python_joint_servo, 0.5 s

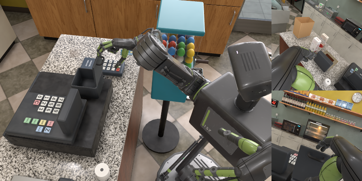R joints 140 4 78 140 118 102 73, 264 -510 314, 69 -10 -71, 56 -56 61, 78, tips 15 4 125, 23 97 122, 5 99 122, -10 40 62, -22 39 57. L joints 133 46 -59 109 102 -89 117, 337 80 534, 19 -80 -57, -95 -29 9, 96, tips 15 12 123, 21 -106 124, 4 -106 125, -13 -107 122, -28 -104 102. Torso joints 408. Camera 595 151 1019, -36 -51 -78, -81 59 0
right.servo_j([2.438, 0.075, 1.368, 2.440, 2.052, 1.780, 1.276])
right.gripper.move(0.078)
right.move_thumb(0.015, 0.004, 0.125)
right.move_index(0.023, 0.097, 0.122)
right.move_middle(0.005, 0.099, 0.122)
right.move_ring(-0.010, 0.040, 0.062)
right.move_little(-0.022, 0.039, 0.057)
left.servo_j([2.319, 0.802, -1.035, 1.896, 1.781, -1.554, 2.036])
left.gripper.move(0.096)
left.move_thumb(0.015, 0.012, 0.123)
left.move_index(0.021, -0.106, 0.124)
left.move_middle(0.004, -0.106, 0.125)
left.move_ring(-0.013, -0.107, 0.122)
left.move_little(-0.028, -0.104, 0.102)
torso.move(0.408)

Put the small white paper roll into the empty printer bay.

right.servo_j([2.573, 0.072, 1.223, 2.274, 1.725, 1.825, 1.338])
right.gripper.move(0.076)
right.move_thumb(0.015, 0.001, 0.124)
right.move_index(0.024, 0.092, 0.125)
right.move_middle(0.006, 0.092, 0.125)
right.move_ring(-0.010, 0.040, 0.065)
right.move_little(-0.022, 0.039, 0.059)
left.servo_j([2.320, 0.799, -1.036, 1.891, 1.780, -1.556, 2.034])
torso.move(0.407)
